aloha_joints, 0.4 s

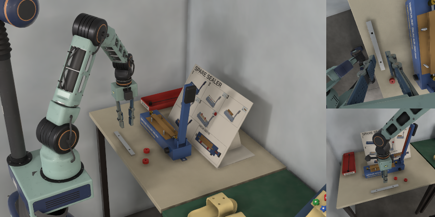R joints -17 25 20 113 -13 44 139, 398 249 914, 1 0 -100, 100 -7 1, 30. Torso joints 332. Camera -348 -1347 1979, 44 75 -50, 87 -50 0
[-0.304, 0.431, 0.355, 1.970, -0.223, 0.766, 2.425, 0.22, 0.332]

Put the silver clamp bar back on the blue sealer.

[-0.321, 0.425, 0.357, 1.995, -0.217, 0.752, 2.443, 0.22, 0.332]
